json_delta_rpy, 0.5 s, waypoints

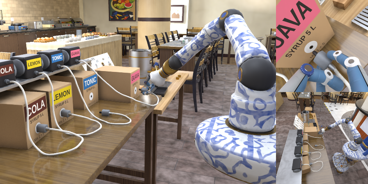R 588 -424 864, 71 -21 -67, -70 -26 -67, 33, tips 0 29 102, 18 11 150, -22 8 151. Base. Camera 102 902 1252, 36 -89 -28, -93 -37 0

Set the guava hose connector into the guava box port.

{"arm": {"position": {"x": 15.6, "y": 2.5, "z": -9.0}, "rotation": {"roll": -1.0, "pitch": 6.3, "yaw": -3.5}, "grip": 0.13, "thumb": {"thumb_x": 0.0, "thumb_y": 0.0, "thumb_z": -0.1}, "index": {"index_x": -8.2, "index_y": -3.2, "index_z": -3.3}, "middle": {"middle_x": 9.7, "middle_y": 0.6, "middle_z": -2.5}}, "base": {"forward": -0.4, "left": -0.4, "turn_left": 0.0}}
